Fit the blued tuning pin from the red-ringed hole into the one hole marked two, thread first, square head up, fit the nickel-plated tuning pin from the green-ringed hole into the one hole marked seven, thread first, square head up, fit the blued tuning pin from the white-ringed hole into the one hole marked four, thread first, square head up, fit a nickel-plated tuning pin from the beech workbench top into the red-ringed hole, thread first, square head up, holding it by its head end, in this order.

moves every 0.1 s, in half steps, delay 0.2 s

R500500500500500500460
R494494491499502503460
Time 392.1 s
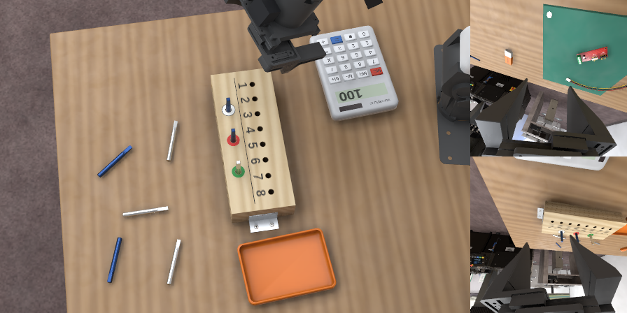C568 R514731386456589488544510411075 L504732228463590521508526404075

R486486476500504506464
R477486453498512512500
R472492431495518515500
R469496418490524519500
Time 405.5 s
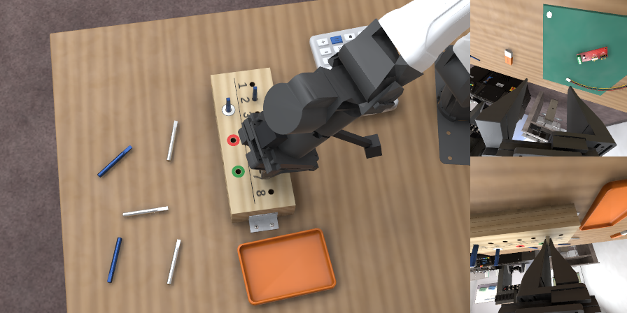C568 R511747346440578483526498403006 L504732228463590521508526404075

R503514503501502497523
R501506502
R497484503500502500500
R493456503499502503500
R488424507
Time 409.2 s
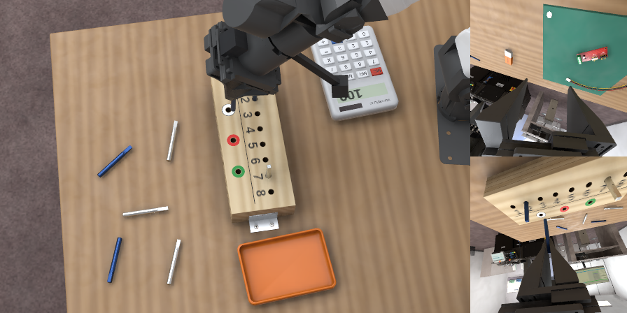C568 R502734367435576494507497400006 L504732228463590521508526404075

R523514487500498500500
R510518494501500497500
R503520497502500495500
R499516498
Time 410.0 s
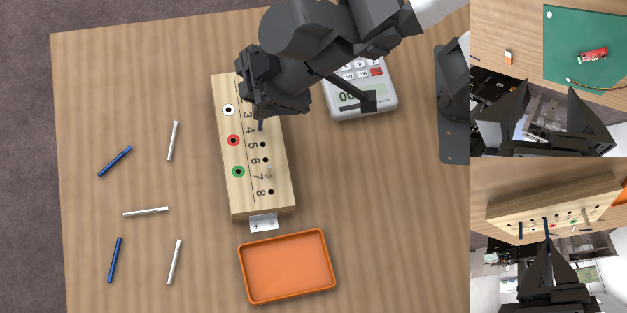C568 R509738363436577491511498401006 L504732228463590521508526404075

R501504504502502499500
R502508506503502497500
R504514505502502495500
R503516503
R503518503501500493500
R510522503503500490500
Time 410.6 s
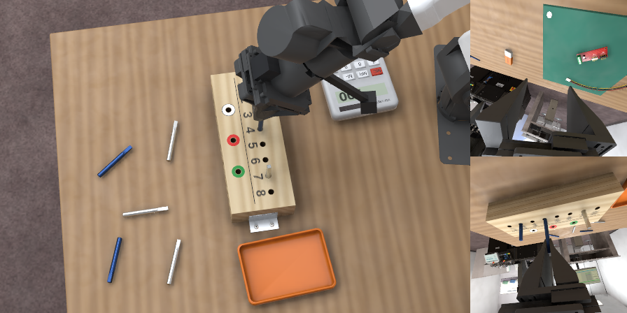C568 R509738364437577492510498401006 L504732228463590521508526404075

R514526503504500488500
R514522503
hold
hold
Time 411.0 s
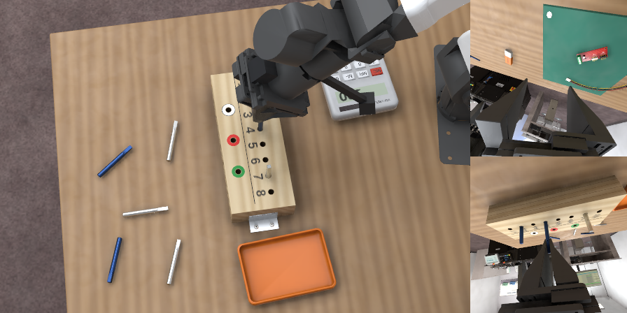C568 R509740364439579493510499401006 L504732228463590521508526404075

hold
R512524504499502492500
R512534502
R516542502499502492500
R519546505498502490500
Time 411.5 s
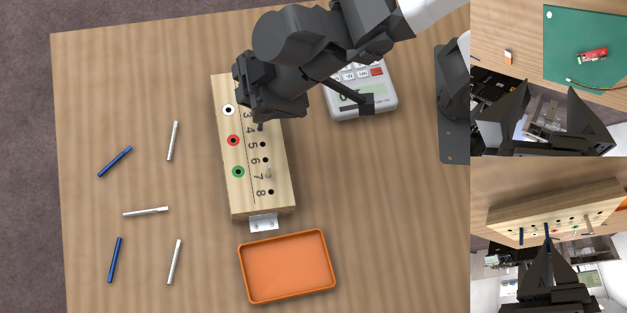C568 R509742364439579492510498401006 L504732228463590521508526404075

R524548506499502487500
R526546505
R517528504501502491500
R509518505500500496500
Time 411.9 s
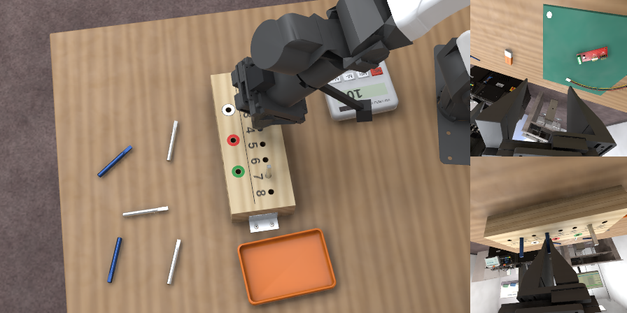C568 R509746364439579492510498400006 L504732228463590521508526404075

R506516504
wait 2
R503512503499502498517
R500504500
R496482500498500501500
R492456501498502501500
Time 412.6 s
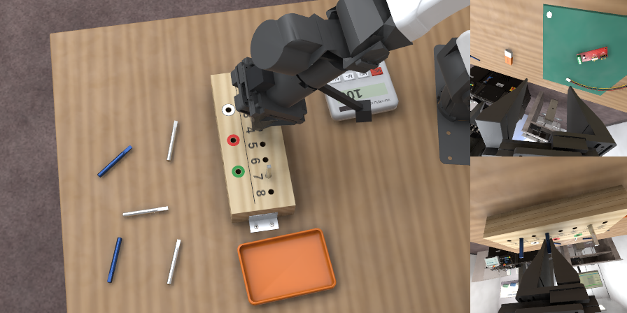C568 R508746364439579492509498400023 L504732228463590521508526404075

R484434504491508495500
R478426509482518488500
R462444518471532477500
R453474523462544466500
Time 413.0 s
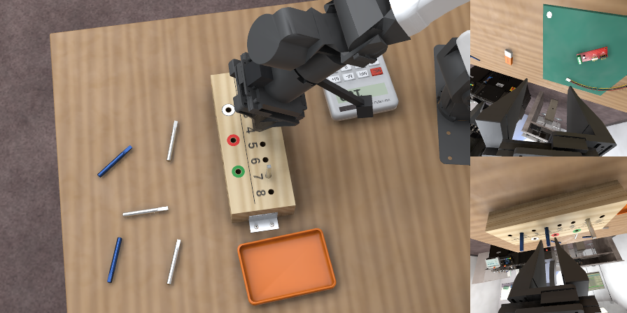C568 R508739365442581492507495400023 L504732228463590521508526404075

R452496526458550459500
R458502525457552457500
R460500525458554459500
R460500523458556461500
